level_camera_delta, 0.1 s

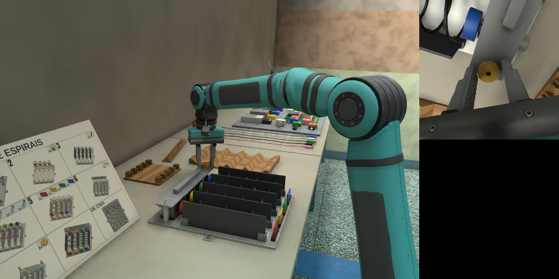R -4 419 1178, 1 100 0, -98 1 -22, 34. Base. Camera 1348, 1 27 96, 100 -2 0

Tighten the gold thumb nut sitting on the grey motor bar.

R501501500499431501500 B500500500
